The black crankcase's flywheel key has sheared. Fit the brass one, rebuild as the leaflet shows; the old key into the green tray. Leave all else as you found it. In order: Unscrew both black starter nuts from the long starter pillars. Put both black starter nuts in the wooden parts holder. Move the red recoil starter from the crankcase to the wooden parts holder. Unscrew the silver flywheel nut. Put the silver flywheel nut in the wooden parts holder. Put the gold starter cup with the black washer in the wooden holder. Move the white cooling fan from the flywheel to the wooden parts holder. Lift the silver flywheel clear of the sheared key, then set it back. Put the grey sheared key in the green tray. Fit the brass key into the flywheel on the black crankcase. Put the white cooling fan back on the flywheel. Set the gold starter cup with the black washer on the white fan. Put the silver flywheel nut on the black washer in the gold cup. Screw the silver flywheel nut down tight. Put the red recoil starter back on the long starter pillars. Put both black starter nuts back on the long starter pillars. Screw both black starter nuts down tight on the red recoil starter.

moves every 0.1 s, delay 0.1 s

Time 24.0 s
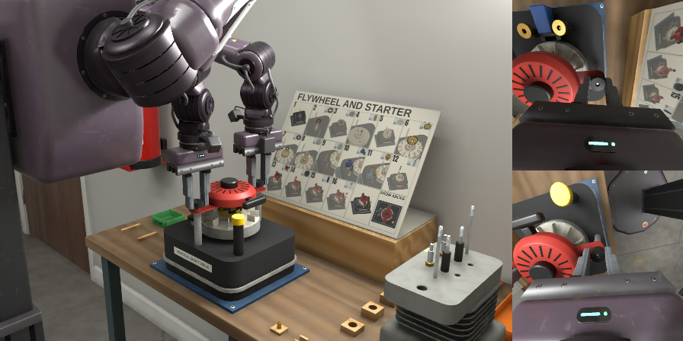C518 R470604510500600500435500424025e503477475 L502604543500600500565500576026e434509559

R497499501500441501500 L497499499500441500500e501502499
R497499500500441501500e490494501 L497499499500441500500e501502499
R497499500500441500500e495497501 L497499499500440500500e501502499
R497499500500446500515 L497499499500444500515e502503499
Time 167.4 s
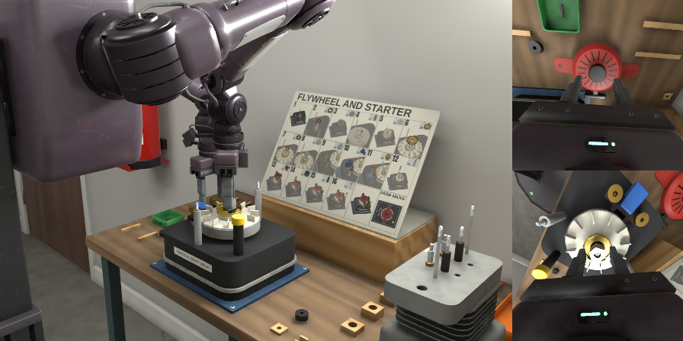C518 R486609526500600500483500599042e516494475 L470632591500600500571500570056e409521575

R500499499500444500500
R500499499500443500500e493492503
R500499498500443501500e499499501
R500500498500443501500e500502501
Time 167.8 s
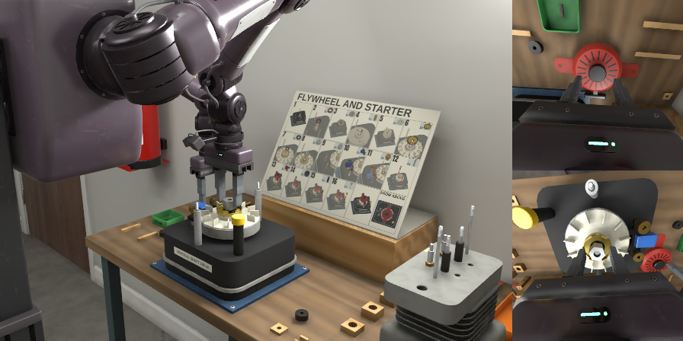C518 R486609527500600499414500551042e513490476 L470632591500600500571500570056e409521575

R500500498501443500500e499501501
R500499499501443500500e501502500
R500499499500443500500e501503501
R500499499500443500500e499501502
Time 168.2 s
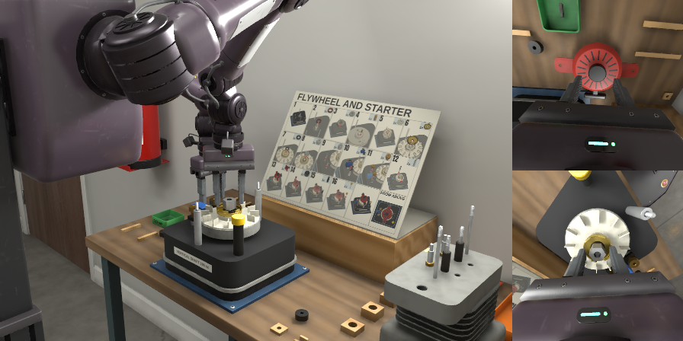C518 R486609527500600500406500466042e513490476 L470632591500600500571500570056e409521575

R500499498500443500500e500502501
R500499498500443500500e499500501
R500500498500443500500e497499502
R500500499500447500474e501503501
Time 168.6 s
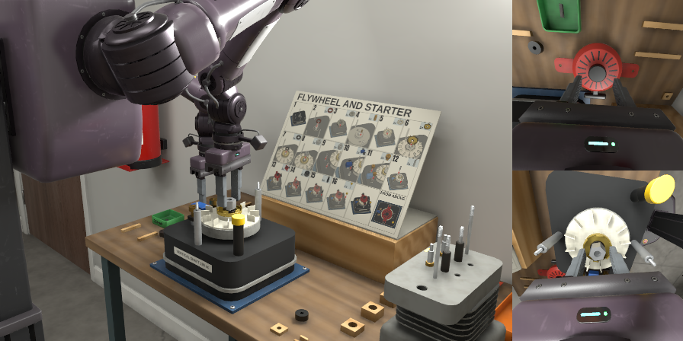C518 R486609527500600500465500406042e512489476 L470632591500600500571500570056e409521575

R499500499500467500500
R500499499
hold
hold
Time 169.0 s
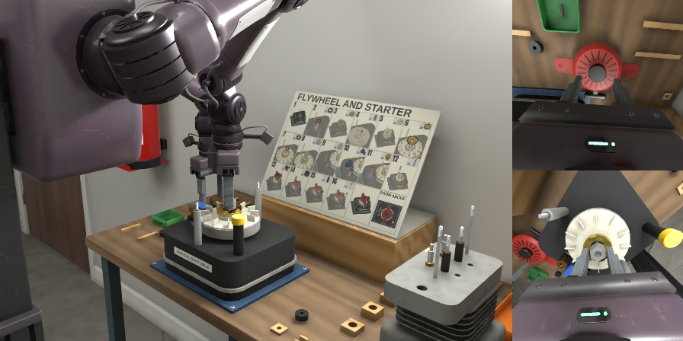C518 R486609527501600500505500400026e513490476 L470632591500600500571500570056e409521575

hold
hold
hold
R500499499500524500500
R500499499500548500500
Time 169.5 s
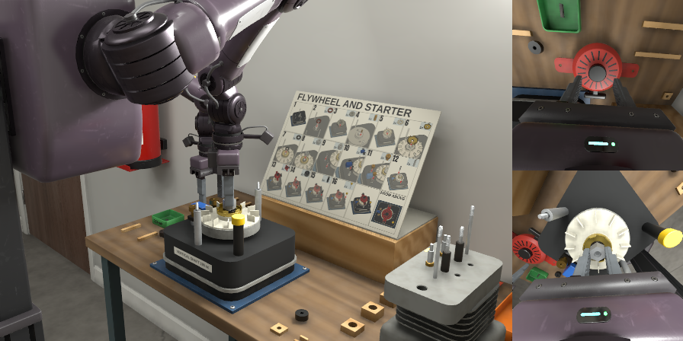C518 R486609527501600500490500401025e514491476 L470632591500600500571500570056e409521575

R500499499501556500500
R500499499501557500500
R500499499500558500500
R500499499500558500500
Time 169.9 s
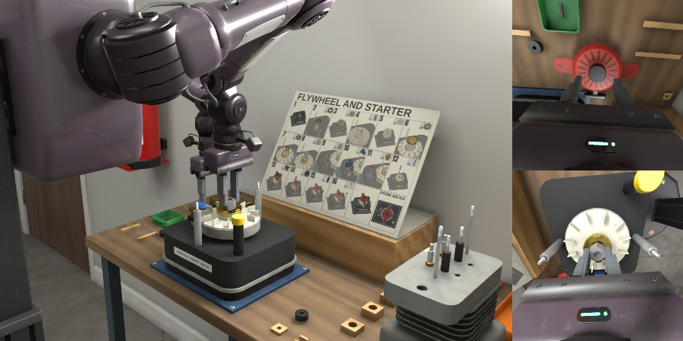C518 R486609527500600499417500444025e519499473 L470632591500600500571500570056e409521575

R500499499501557500500
R499499498501557500500
R499499498500557500500e505515498
R499499499500557500500
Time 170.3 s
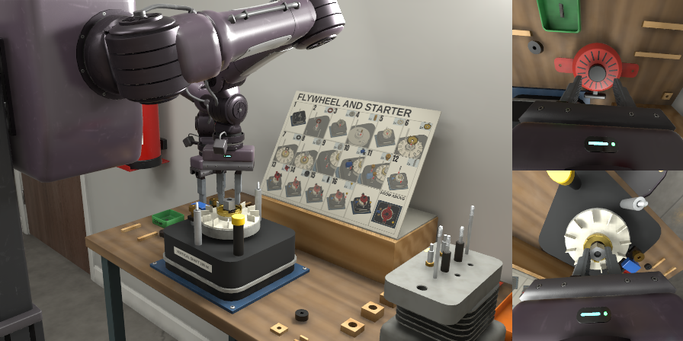C518 R486609527500600500404500528025e523506472 L470632591500600500571500570056e409521575

R499499499500557500500
R499499499500557500500e502510499
R499499499500557500500e499501501
R499499499500557500500e499501501
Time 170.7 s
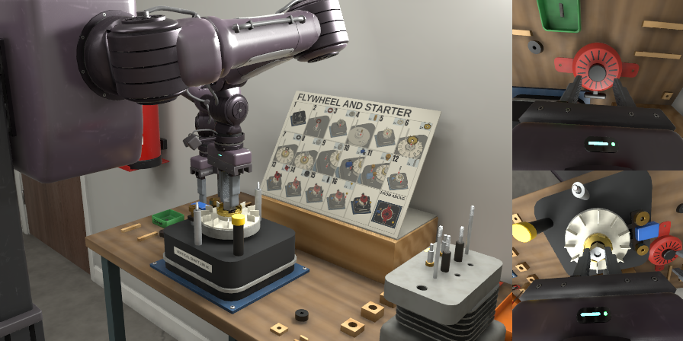C518 R486609527500600500460500591025e524510471 L470632591500600500571500570056e408521575

R499499499500557500500e499500501
R499499499500557500500e500502501
R499499499500557500500e499501502
R499499499500557500500e499503502
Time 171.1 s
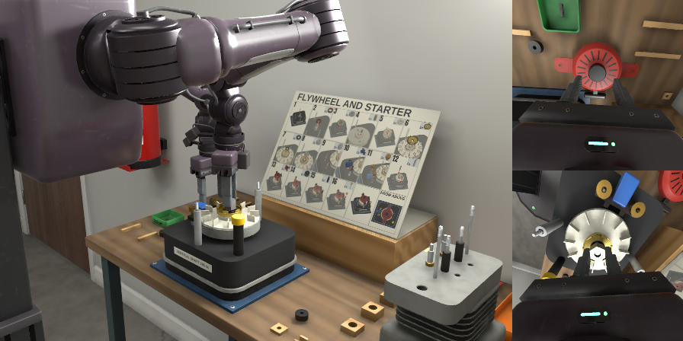C518 R486609527500600500544500590025e525511470 L470631591500600500571500570056e409521575

R499499499500557500500e499501501
R499499499500558500500e499500501
R499499499500558500500e498499502
R499499499500557500500
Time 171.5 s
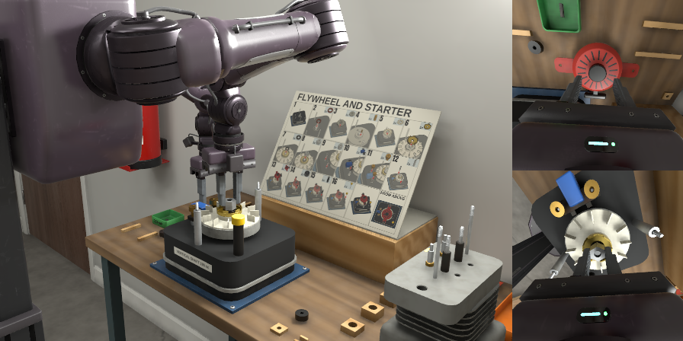C518 R486609527500600500597500523025e524511471 L470632591500600500571500570056e409521575

R499499499500557500500e501509500
R500499499500553500517e500503501
R500499499500533500500
Re499498501
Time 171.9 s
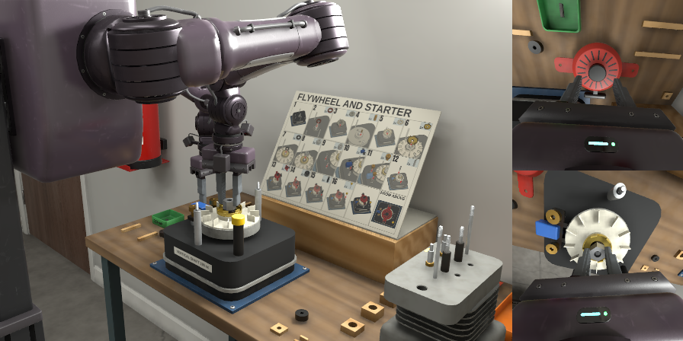C518 R486609527501600500589500454025e525513470 L470631591500600500571500570056e409521575

hold
R500499499500500500500
hold
R499499498500496500500
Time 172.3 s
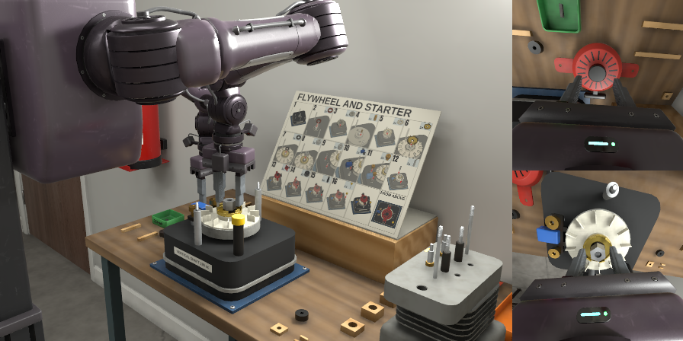C518 R486609527500600500588500452042e525512470 L470632591500600500571500570056e409521575

R499499498500475500500
R500500498500454500500
R500500498500445500500e495485504
R500499499500443500500
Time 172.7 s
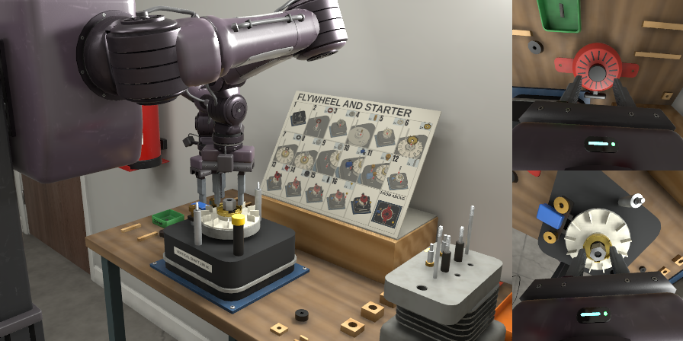C518 R486609527500600500600500508042e523508471 L470632591500600500571500570056e409521575

R500499499500443500500
R500499498500443500500e492484504
R500499498500443500500
R500499498500443500500
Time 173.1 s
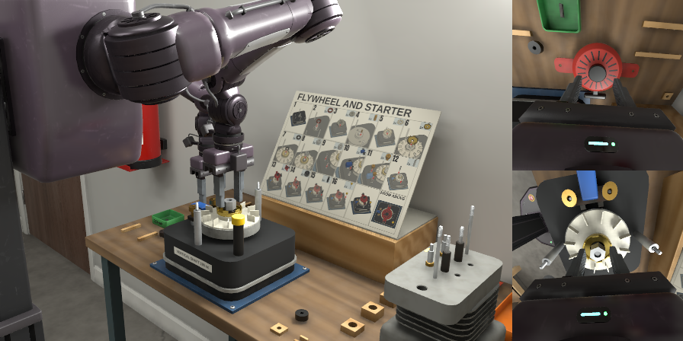C518 R486609527500600500557500582042e520501473 L470632591500600500571500570056e409521575

R499499499500443500500e490484505
R500499499500444500500
R500499499500443500500e488485506
R500500498500443500500
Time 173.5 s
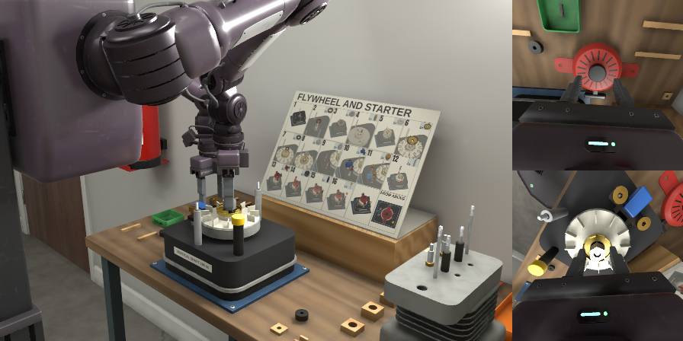C518 R486609527500600500474500597042e516494475 L470632591500600500571500570056e409521575

R500500498501443500500e492491503
R500499498501443501500e496496501
R500499498500444500500e498500502
R500499499500443500500e499501502
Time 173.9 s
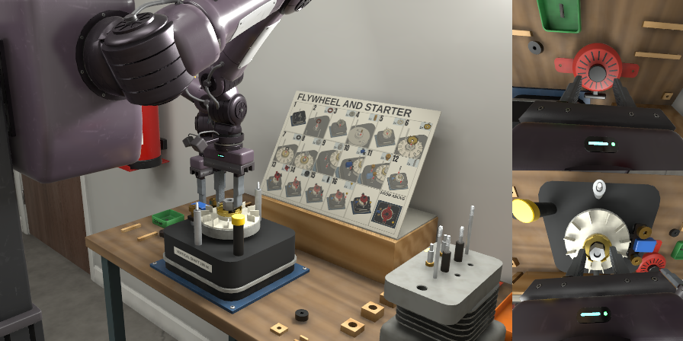C518 R486609526500600500410500543042e513490476 L470632591500600500571500570056e409521575

R500499499500443500500e498500502
R500499498500443500500e499501501
R499499498500443500500e502503500
R500500499500443500500e501502501
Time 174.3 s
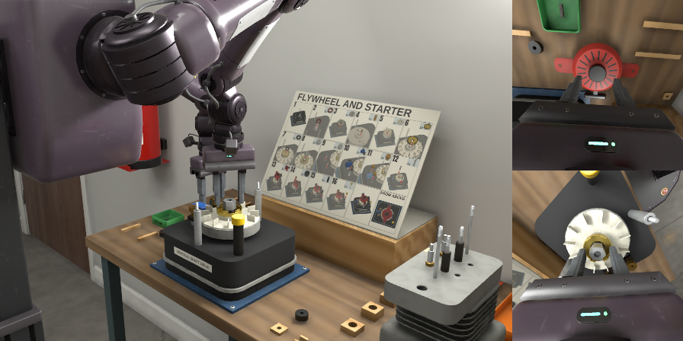C518 R486609527500600500409500458042e513490476 L470632591500600500571500570056e409521575

R501500499500443500500e499500501
R500499498500443500500e501502500
R499499498500444501500e501502500
R500500499500447500474e500501501
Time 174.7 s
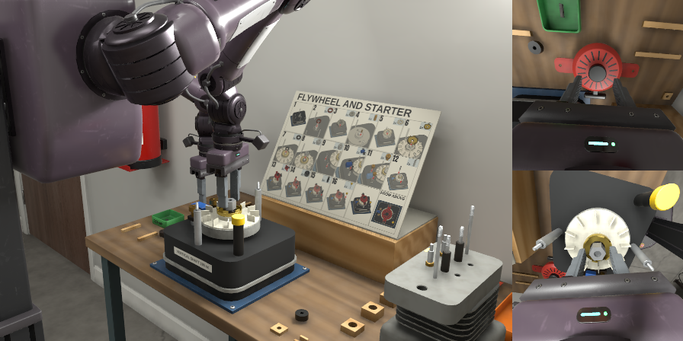C518 R486609527500600500474500404042e513490476 L470632591500600500571500570056e409521575

R501500499500467500500
R500499499500489500500
hold
R499499498
